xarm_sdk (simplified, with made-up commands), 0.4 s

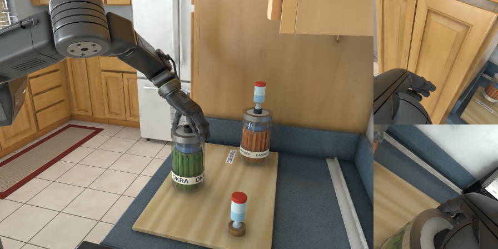R 567 -226 175, 1 -1 -100, 66 -75 1, 81, tips 11 -12 102, 20 93 103, 5 93 105, -10 92 101, -23 83 88. L 435 250 360, 19 -78 -60, -94 -32 13, 81, tips 13 10 103, 18 -89 104, 3 -89 105, -11 -90 102, -24 -88 86. Base. Camera 322 -952 509, 29 88 -38, 95 -31 0
right.set_servo_cartesian([566.7, -226.3, 174.7, 179.2, 0.3, 41.0])
right.set_gripper_position(850)
right.move_thumb(10.6, -11.7, 102.5)
right.move_index(19.7, 93.4, 102.6)
right.move_middle(4.7, 93.4, 104.8)
right.move_ring(-9.9, 92.1, 100.9)
right.move_little(-23.3, 83.4, 88.2)
left.set_servo_cartesian([435.4, 249.9, 359.9, 167.6, -52.1, -61.0])
left.set_gripper_position(850)
left.move_thumb(12.6, 10.3, 103.3)
left.move_index(17.8, -89.0, 104.3)
left.move_middle(3.3, -89.5, 105.3)
left.move_ring(-10.6, -90.1, 102.1)
left.move_little(-23.7, -87.8, 85.8)
base.move(0.0, 0.0, 0.0)

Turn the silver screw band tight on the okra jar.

right.set_servo_cartesian([566.0, -226.4, 170.9, 179.5, 0.4, 40.2])
right.move_thumb(11.2, -19.7, 98.9)
right.move_index(17.8, 102.9, 95.8)
right.move_middle(3.7, 100.8, 98.7)
right.move_ring(-9.9, 99.7, 96.2)
right.move_little(-23.4, 94.3, 80.6)
left.set_servo_cartesian([435.7, 249.3, 360.1, 167.7, -52.1, -61.1])
base.move(0.1, -0.1, 0.0)
